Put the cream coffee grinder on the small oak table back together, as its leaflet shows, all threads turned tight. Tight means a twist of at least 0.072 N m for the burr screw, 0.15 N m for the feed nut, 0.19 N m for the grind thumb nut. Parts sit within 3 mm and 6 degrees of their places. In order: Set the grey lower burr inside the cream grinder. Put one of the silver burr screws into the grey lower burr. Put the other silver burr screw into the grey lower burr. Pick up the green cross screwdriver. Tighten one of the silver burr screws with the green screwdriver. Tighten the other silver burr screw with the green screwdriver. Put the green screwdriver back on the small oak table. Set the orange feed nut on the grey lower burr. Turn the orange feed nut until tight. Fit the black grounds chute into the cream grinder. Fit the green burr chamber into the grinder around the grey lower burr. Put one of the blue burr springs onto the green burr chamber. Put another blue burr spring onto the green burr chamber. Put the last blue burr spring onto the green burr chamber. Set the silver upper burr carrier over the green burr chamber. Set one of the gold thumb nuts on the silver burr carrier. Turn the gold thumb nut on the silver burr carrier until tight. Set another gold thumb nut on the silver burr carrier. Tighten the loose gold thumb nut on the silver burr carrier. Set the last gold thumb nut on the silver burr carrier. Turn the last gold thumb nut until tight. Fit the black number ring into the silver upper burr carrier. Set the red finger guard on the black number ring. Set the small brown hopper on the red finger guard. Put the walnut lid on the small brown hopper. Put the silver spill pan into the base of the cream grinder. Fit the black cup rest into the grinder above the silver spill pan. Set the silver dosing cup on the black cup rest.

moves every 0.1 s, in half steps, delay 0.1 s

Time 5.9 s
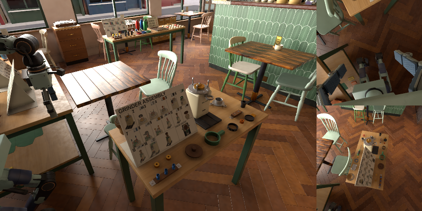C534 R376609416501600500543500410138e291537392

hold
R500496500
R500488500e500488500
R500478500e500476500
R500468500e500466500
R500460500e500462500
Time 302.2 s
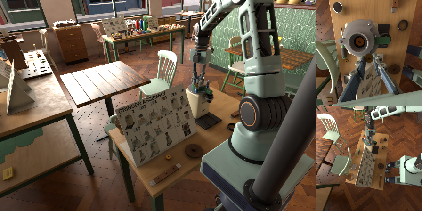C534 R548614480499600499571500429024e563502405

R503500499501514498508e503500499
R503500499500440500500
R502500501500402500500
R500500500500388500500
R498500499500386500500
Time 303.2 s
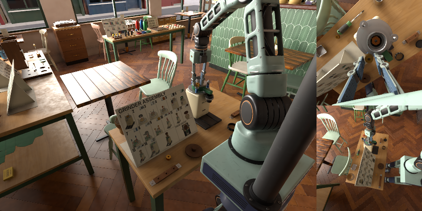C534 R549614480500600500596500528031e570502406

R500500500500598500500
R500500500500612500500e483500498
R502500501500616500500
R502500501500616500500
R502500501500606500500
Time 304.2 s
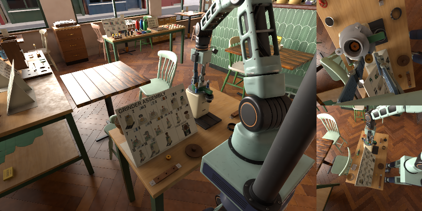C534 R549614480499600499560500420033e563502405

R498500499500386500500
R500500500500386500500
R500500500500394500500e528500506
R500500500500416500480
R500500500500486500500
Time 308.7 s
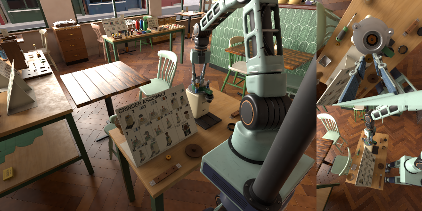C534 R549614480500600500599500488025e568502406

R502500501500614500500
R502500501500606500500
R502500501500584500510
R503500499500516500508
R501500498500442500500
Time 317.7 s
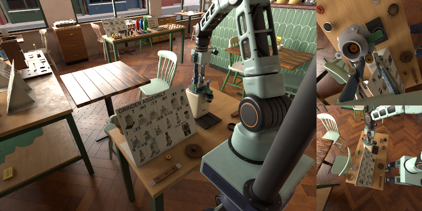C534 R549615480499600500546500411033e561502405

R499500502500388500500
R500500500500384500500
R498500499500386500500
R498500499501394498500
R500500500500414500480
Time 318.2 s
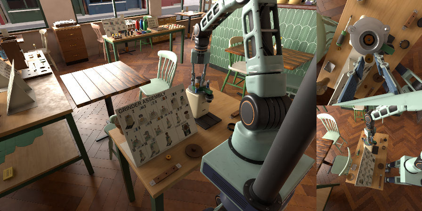C534 R549615480500600500600500494033e568502406

R500500500500484500500
R502500501500560500500
R500500500500598500500
R500500500500612500500
R502500501500616500500e483500498
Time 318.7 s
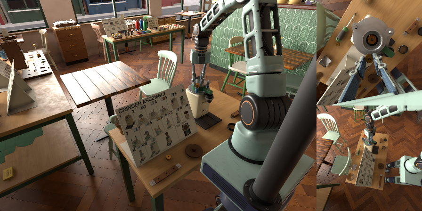C534 R549615480500600500599500487024e567502406

R502500501500614500500
R502500501500608500500
R502500501500586500510
R503500499500514500508
R503500499500442500500
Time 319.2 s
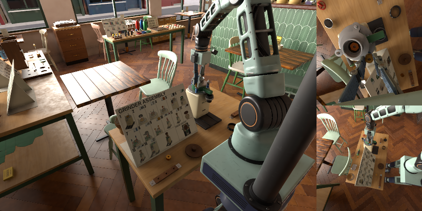C534 R548615480499600500543500410024e562502405

R503500499501402498500
R503500499501388498500
R500500500500382500500
R498500499500384500500
R498500499500394500500
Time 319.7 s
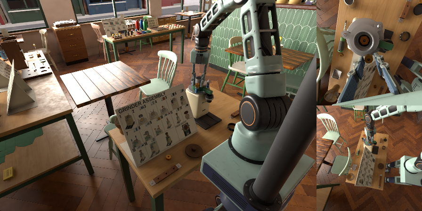C534 R549615480500600500596500473032e566502406

R500500500500416500481e524502506
R500500500500484500500
R500500500500556500500
R500500500500596500500
R500500500500610500500
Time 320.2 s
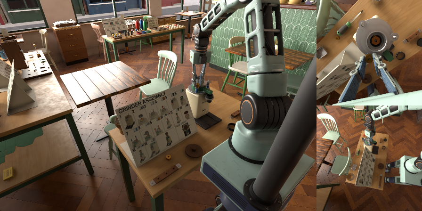C534 R549615480500600500600500509023e569502406

R502500501500610500500
R502500501500610500500
R502500501500604500500
R502500501500590500500
R502500501500552500500
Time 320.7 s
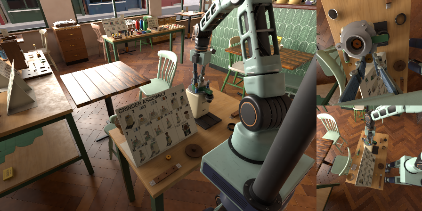C534 R548615480499600500559500419023e562502405

R503500499500516500500
hold
hold
R503500499500462500510
R503500499500422500500
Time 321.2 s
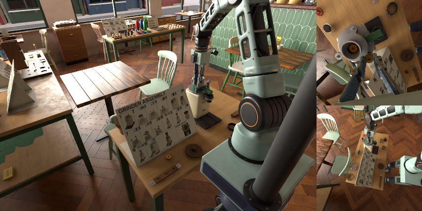C534 R548615480499600500539500408023e561502405

R502500501500398500500e527502505
R497500501500390500500
R498500499500388500500
R498500499500388500500
R500500500500398500500
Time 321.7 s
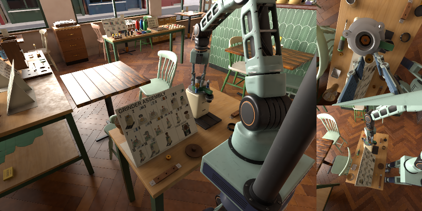C534 R549615480500600500597500475033e567502406

R500500500500418500480
R501500498500486500500
R500500500500560500500
R500500500500598500500
R500500500500612500500
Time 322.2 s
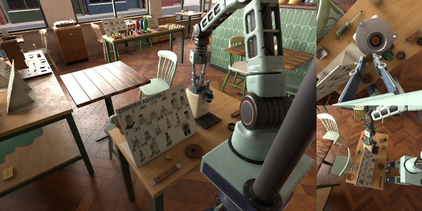C534 R549615480500600500600500508025e568502406

R502500501500616500500e483500498
R502500501500614500500
R502500501500606500500
R502500501500586500510
R503500499500516500508
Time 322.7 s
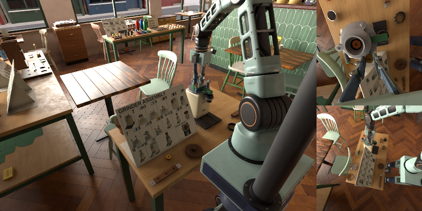C534 R548615480499600500556501417024e563502405

R503500499500440500500
R500500500501400498500
R497500501501388498500
R498500499500386500500
R500500500498386499500
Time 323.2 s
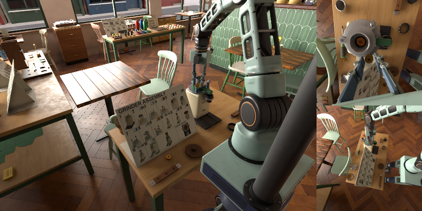C534 R549615480500600500588500452032e565502406

R500502500500392500500
R498500499500414500481e525502504
R501500498500486500500
R502500501500560500500
R500500500500600500500
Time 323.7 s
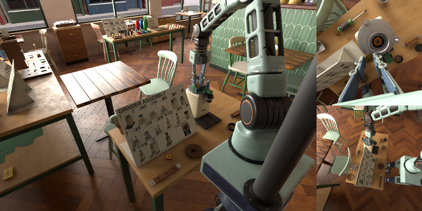C534 R549615480500600500597500524025e570502407

R500500500500614500500
R502500501500614500500
R502500501500614500500
R502500501500608500500
R502500501500584500510
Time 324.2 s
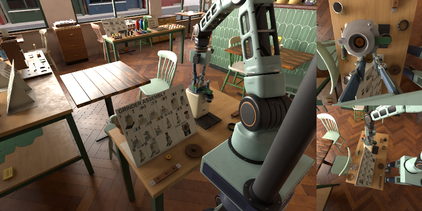C534 R548615480499600500571500429025e563502405

R503500499500514500508
R503500499500442500500
R500500500500402500500
R497500501500388500500
R500500500501386498500e528500506
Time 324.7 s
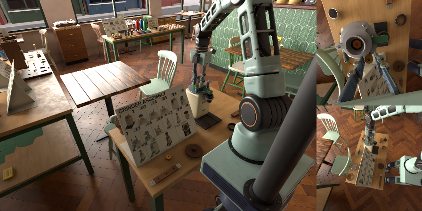C534 R549615480499600500575500434033e564502406

R500500500501386498500
R500500500500392500500
R498500499500414500480
R500500500500486500500
R500500500500560500500
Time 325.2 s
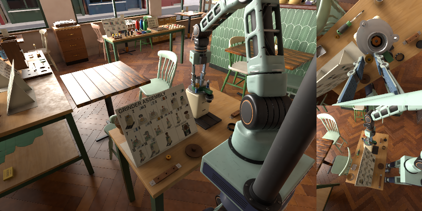C534 R549615480501600500596499528031e570502407

R500500500500598500500
R500500500500612500500
R502500501500616500500
R502500501500614500500
R502500501500608500500
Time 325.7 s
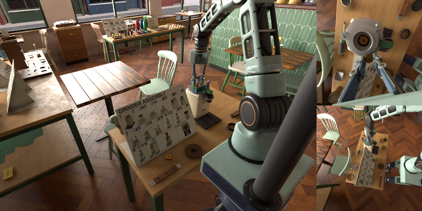C534 R548615480500600499584500446024e564502406

R503500499500586500510
R503500499500516500508
R503500499500442500500e520500502
R500500500500402500500
R499500502500388500500
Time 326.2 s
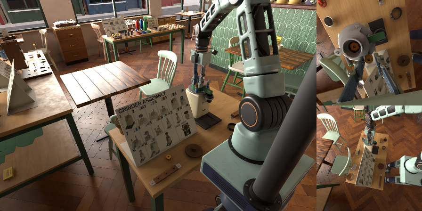C534 R549616480499600499560500420033e563502406

R497500501500384500500
R498500499500384500500
R501500498500394500500
R500500500500416500481
R500500500500484500500
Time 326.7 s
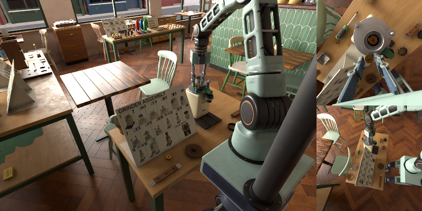C534 R549615480501600500599499513033e569502407

R500500500500556500500
R498500499500594500500
R500500500500610500500
R502500501500614500500e484498496
R502500501500610500500
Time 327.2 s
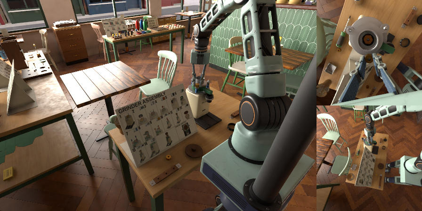C534 R548616480500600499595500468023e565502406

R502500501500602500500
R502500501500588500500
R503500499500552500500
R503500499500518500500
hold
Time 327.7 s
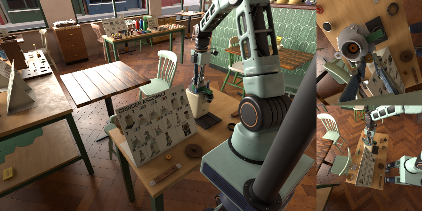C534 R548616480499600500540500408023e561502405

hold
R503500499500460500510
R503500499500420500500
R503500499501400498500
R498500499500390500500
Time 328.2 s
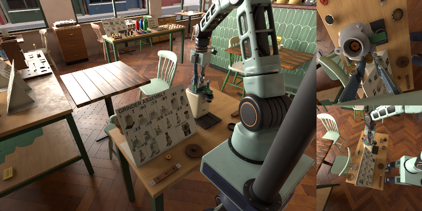C534 R549616480499600499563500422029e563502406

R497500501500388500500
R500500500500390500500
R500500500500398500500e528502504
R500500500500418500480
R500500500500488500500
